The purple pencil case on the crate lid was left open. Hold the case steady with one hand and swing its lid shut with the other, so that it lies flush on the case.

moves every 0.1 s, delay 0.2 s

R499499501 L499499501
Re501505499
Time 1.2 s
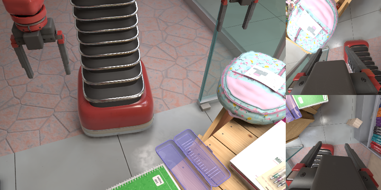C548 R441618374500600500401500485080e445531420 L574632444500600500401500485080e563569491

Re503512502
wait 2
R499499501
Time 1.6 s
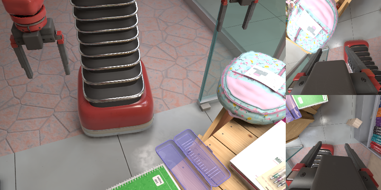C548 R441618373500600500401500485080e446534421 L574632444500600500401500485080e563569491

Re496531504
Re494537505
Re491539506
Re489528503
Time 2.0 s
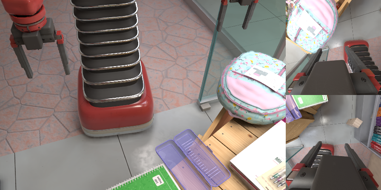C548 R440618373500600500401500486080e445540422 L574632444500600500401500485080e563569491

R500500502e487522500
Re486519498
Re485517498
R503503500498500498500 L497497497499499501500
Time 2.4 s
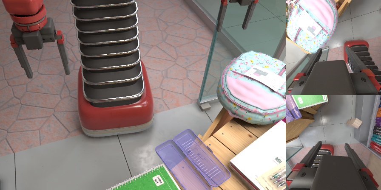C548 R441618373500600500401500484080e441549423 L574632444500600500401500485080e563569491

R509508498494499497500e489519508 L494495491499498503500
R518513494489498495500e483528515 L490493483498497505500
R525516489484497495500e474539518 L487492476497496508500
R531519488481496493500e470544517 L485491471496495509500
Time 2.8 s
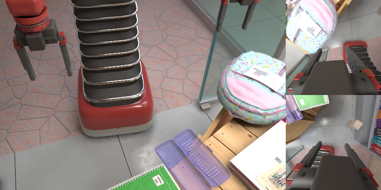C548 R445621371503600492401501483080e437555425 L573631440496600499402495482080e563569489

R535520489480495492500e472545518 L484490469496495510500
R536518491480495491500e476544519 L484489468496495509500
R536515490479495491500 L484489469496494510500
R536512491479495491500 L484489469496494509500
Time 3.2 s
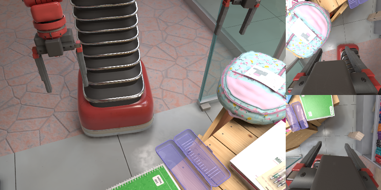C548 R457628368511595470403504477080e428570431 L567628429484598494404483477080e562567480

R536511491478495491500 L484489468495495510500
R535507491478495491500 L484489468496495509500
R535506492478495491500 L484490468496495510500
R535503494478495491500 L483489468496494509500
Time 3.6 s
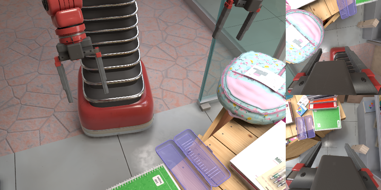C548 R469632365523583449405507470080e425582439 L562624418472595488409470472080e560566471

R535503496478496491500 L484489469496494510500
R534500497478496492500 L484488469495494509500
R534499499478496492500 L485488469495494510500
R533497500478495492500 L484489469496495510500
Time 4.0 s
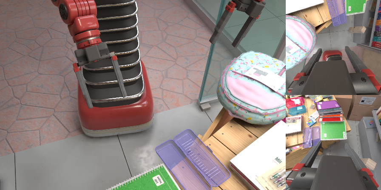C548 R482634364533565432407508463080e425592447 L557621406462591481415458467080e558564462

R533497502478495492500 L484488468496495510500
R533495504478495492500 L484489469496495509500
R533493507478495492500 L484488468496495509500
R530495510480495492500 L485489471496495509500
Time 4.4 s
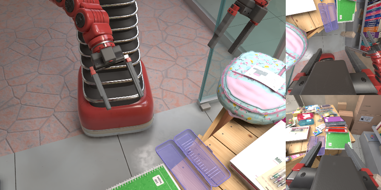C548 R492634364541546421410507457080e429601454 L552618396454585475422448465080e556561454

R526497512482496493500 L487489473496495508500
R523498512484496494500 L489490476497495507500
R518501512487497496500 L490492481497496506500
R516498510489497497500 L492492484497497505500
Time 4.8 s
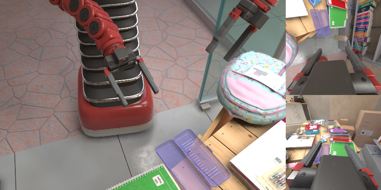C548 R502633368549522415413505451080e437613464 L547614385446578469431438463080e555558448

R512503510491497498500 L493494487498497504500
R511505510492497498500 L494494487498497504500
R514494508491497497500 L493495488498497504500
R517487508490496496500 L492494487498498504500
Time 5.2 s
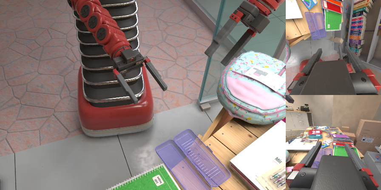C548 R507635371551512415414502449080e448616473 L545613380443574465436433462080e555556445

R515484506489497496500e510490494 L492494488498498504500
R508493505493498497500 L495494491
hold
hold
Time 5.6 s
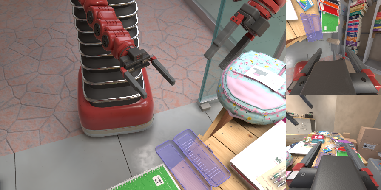C548 R512630373553501415415500447080e453612473 L544611376441571462440430462080e556554442

hold
hold
hold
hold
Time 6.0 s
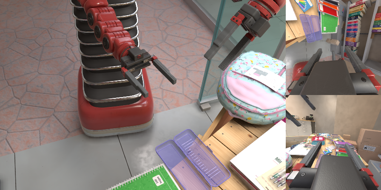C548 R512630373554500416416500446080e453612472 L543611376441571462440430462080e556554442

R498499502 L498498502
R498498503
hold
hold
hold
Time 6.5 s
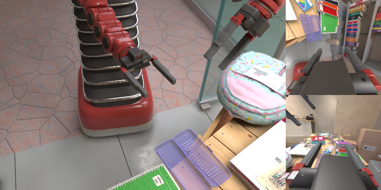C548 R512630373554500416416500446080e453613473 L543611376441571462440430462080e555554442

hold
R499500501 L499500501
R499505501e500505497 L499505501e501504498
R499510501e500512498 L499510501e500511498
R499517500e500519498 L498516502e500517498
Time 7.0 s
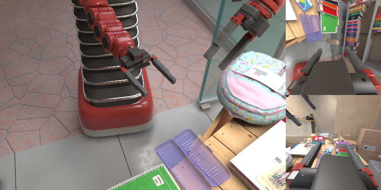C548 R512631374554500416416500446080e453613473 L543612376441571462440430462080e555554442

R499521500e499523497 L498521501e500522499
R499526501e498524496 L498526501e501525499
R498528501e498523495 L499528501e502526499
R499524501e499522496 L499525502e501524499
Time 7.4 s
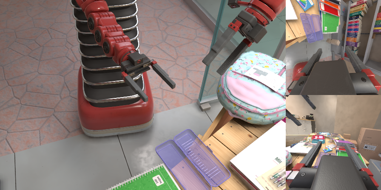C548 R512637373554500416416500446080e453620473 L543618376441571462440430462080e555561442

R499523501e500522497 L499524502e501524499
R499521501e500523498 L498521502e500523499
R499521501e500523498 L498521501e500523498
R499523501e500525498 L498523501e501524498
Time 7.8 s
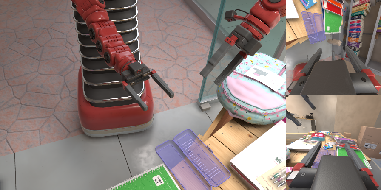C548 R512647373554500416416500446080e452628472 L543627376441571462440430462080e555570442

R499524501e499525498 L499524501e501524498
R500523501e499524497 L499523501e501524499
R499522501e500523498 L499522501e501523499
R499521501e500523498 L498521501e501523499
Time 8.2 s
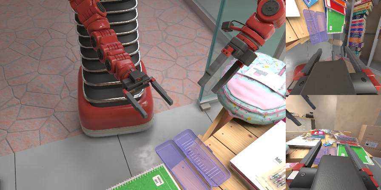C548 R512656373554500416416500446080e452637472 L543637376441571462440430462080e555579442

R498520501e500522499 L499520501e501521499
R499520501e500521498 L499520501e501521499
R499519501e501521499 L499519501e501520499
R499519501e500521498 L499520501e500521499
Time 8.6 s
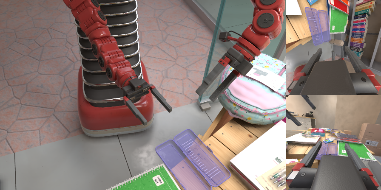C548 R511664374554500416416500446080e452645472 L543645376441571462440430462080e556586442

R499521501e500523498 L499522501e500523499
R499524500e500526498 L499524501e500526499
R499526500e499528497 L498526501e501528499
R500524500e499527498 L498524501e501526499
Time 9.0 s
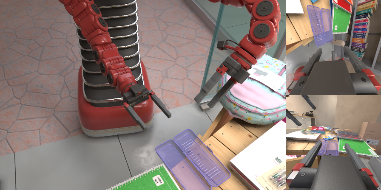C548 R511671374554500416416500446080e453653472 L543652376441571462440430462080e555595442

R499521501e499523498 L499522501e501523499
R499521501e500522499 L499521501e501522499
R499519501e501520500 L499519501e500520499
R499519501e500521498 L499520501e500520499
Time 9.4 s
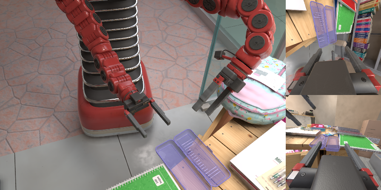C548 R512680373554500416416500446080e452662472 L543661376441571462440430462080e556603442

R499520501e501522499 L499520501e500522499
R499523501e500524499 L499523501e501525499
R499522500e499525498 L499522501e501524499
R499519500e500523500 L499520501e500521499
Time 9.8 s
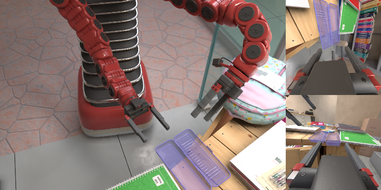C548 R511688374554500416416500446080e453670472 L543668376441571462440430462080e555611442

R499514501e502521502 L499514501e500518499
R499508501e502515502 L499508501
hold
L499500501
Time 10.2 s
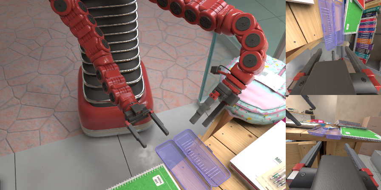C548 R512695374554500416416500446080e453677473 L543676376441571462440430462080e555618442

hold
hold
hold
R503499494 L498504500
R509498487 L497508499
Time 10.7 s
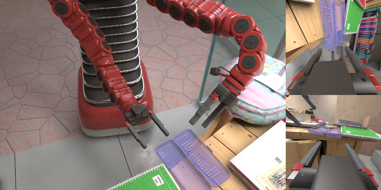C548 R512695374554500416416500446080e453678473 L543676376441571462440430462080e555619442

R514496480 L496513498
R516496477499500500500 L495514498
R514499477 L494514498500501501500
R510500479500501501500 L494513498
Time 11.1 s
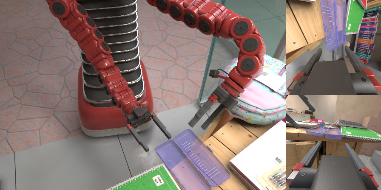C548 R515694369553499416416500447080e453673462 L542679375441571462440430462080e555620441

R506498485 L493511497
R503494491 L495509498
L496505499
hold
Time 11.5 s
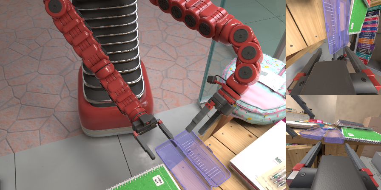C548 R519694361553499415415499447080e454669452 L540685374440570463440429462080e556622440

R500498501 L498499501
hold
hold
hold
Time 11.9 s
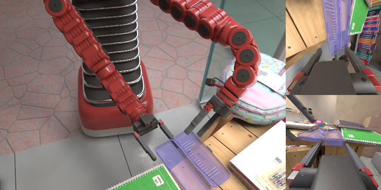C548 R519693361553500415415500447080e454668452 L540685374440570462440429462080e555622440

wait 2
R498498501
L498498500
hold
L498498501
hold
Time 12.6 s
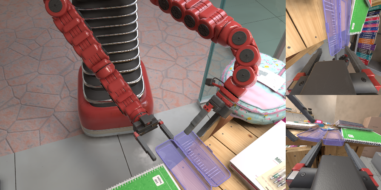C548 R519693361553500415415500447080e454668452 L540685373440570462440429462080e555622440

hold
R499498501500500500497 L495499499
L492500497
R499498501500500500497 L489500495
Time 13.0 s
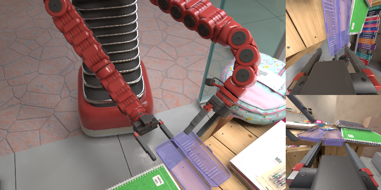C548 R519693361553500415415500447077e454668452 L540685373440570462440429462080e555622440

L488500494
R499498501500500500497 L489499495
L490498496
R499498500500500500497 L494498498
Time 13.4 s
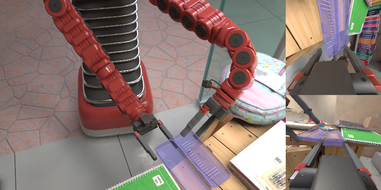C548 R519693361553500415415499447071e454669452 L536686371440570463440429462080e553622438

hold
R499498501500500500497
hold
hold
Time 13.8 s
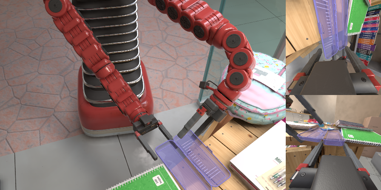C548 R519693361553500415415499447070e454668452 L535686370440570463440429462080e552622437

hold
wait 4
L500493502
L500488502
L500481502499499499500
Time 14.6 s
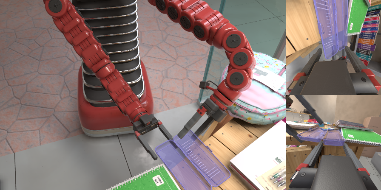C548 R519693361553500415415499447070e454669452 L535685371440570462440429462080e552622437

L499477500498498499500
L496472496497497498500
L494468491495495497500
R499499501 L492468484494494496500
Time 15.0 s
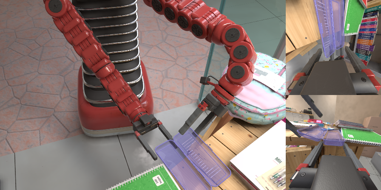C548 R519693361553500415415499447070e454669452 L535678370442571460440429462080e549620439

L491469477494493496500
L489473468494493495500
L488478463495493494500
R499498501 L486485461495493493500
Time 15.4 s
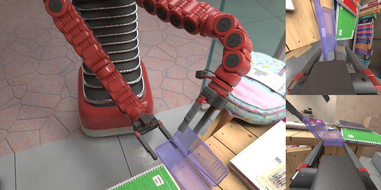C548 R519693361553500415415499447070e454669452 L532667361450571450440430462080e542617439

L485491460495493493500
L484499461495492493500
L484504463495492493500
L484508468495493493500
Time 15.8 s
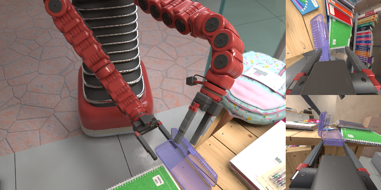C548 R519693361553500415415499447070e454669452 L527665347460571443437433460080e534614432

L485511473495494494500
L486513479496496495500
L487514485
L489514490
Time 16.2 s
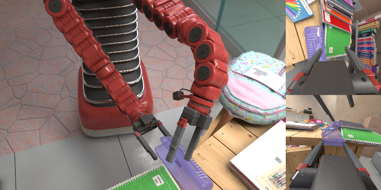C548 R519693361553500415415499447070e454669452 L522668338467571437436435460080e526615428

L491513495500499499500
L493512497
L496512499
L497513501
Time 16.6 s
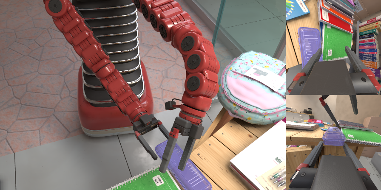C548 R519693361553500415415499447070e454669452 L519674335469571437435436459080e524616425

L498513501
L498512501
hold
hold
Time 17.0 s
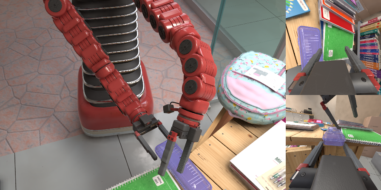C548 R519693361553500415415500447070e454668452 L519676335470571436435436459079e524617425

hold
R499499500500500500500
hold
hold
hold
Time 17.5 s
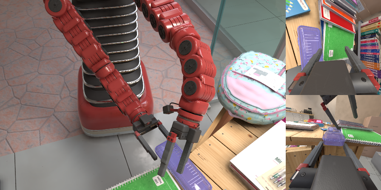C548 R519693361553500415415500447070e454668452 L519676335470571436435436459079e523617424

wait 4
R500499500500500500510 L499498502
L499488502
L500476504
R499499503 L502466508
R495498511 L504460516
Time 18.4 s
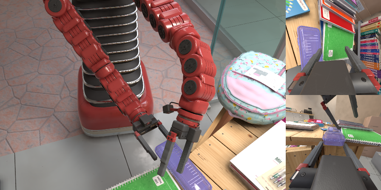C548 R519694361553501415415500447080e454668452 L519673334470571437435436459080e523615425

R491497519499500499500 L506458521
R487495524e499515540 L508463526
R484496527e504518548 L509467526
R479496528 L511473527e513501520
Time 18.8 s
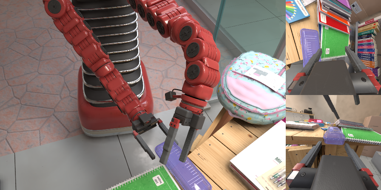C548 R517693364553500415415500447080e453672460 L520661340470571436435436459080e522612431

R477497533 L511475527e520506522
R477494535 L510478526e526510521
R480490532 L508483524e524508518
R485489526 L504487517e518505512
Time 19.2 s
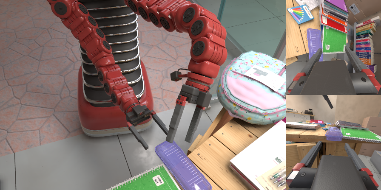C548 R511693374553500415415500447080e453679478 L524651349470571436435436459080e528614439

R491492515 L502495511
hold
hold
hold
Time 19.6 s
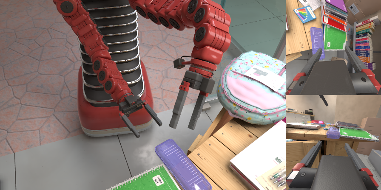C548 R506691382553500415415500447080e449682485 L526648354470571436435436459080e532615442

R500498501500500500500 L500498501
R500498501
hold
hold
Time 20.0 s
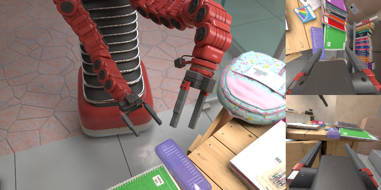C548 R506691382553500415415500447080e449682485 L526648354469571437435436459080e532615442

hold
hold
hold
hold
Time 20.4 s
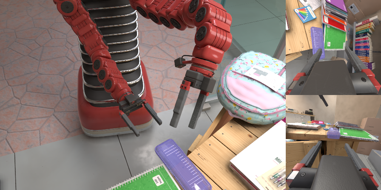C548 R506690382553500415415500447080e449682485 L526648354469571437435436459080e532615442

hold
hold
hold
hold
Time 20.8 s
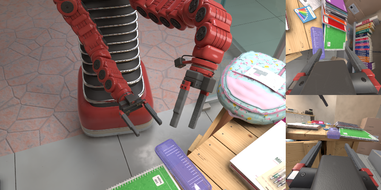C548 R506690382553500415415500447080e449682485 L526648354469571437435436459080e532615442

done
